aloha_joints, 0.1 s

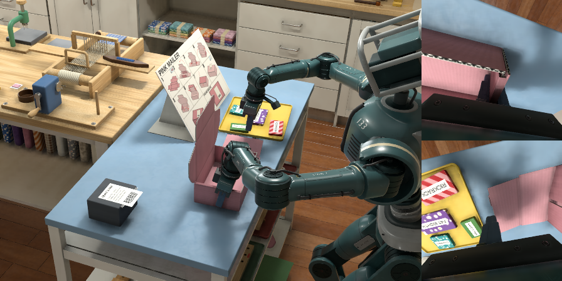R joints 79 50 -78 99 78 -91 49, 497 -254 70, 10 -3 -99, 4 100 -3, 0. L joints 94 34 -108 99 78 -68 68, 505 131 23, 23 -1 -97, 2 100 -1, 9. Torso joints 381. Base. Camera 195 1510 1199, 20 -81 -56, -97 -26 3
[1.639, 0.591, -1.882, 1.733, 1.368, -1.191, 1.181, 0.08, 1.370, 0.878, -1.362, 1.725, 1.359, -1.596, 0.859, 0.00, 0.381, 0.000, 0.000, 0.000]

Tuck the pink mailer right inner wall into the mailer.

[1.623, 0.589, -1.887, 1.724, 1.364, -1.175, 1.179, 0.07, 1.298, 0.945, -1.363, 1.699, 1.399, -1.449, 0.764, 0.00, 0.381, 0.000, 0.000, 0.000]
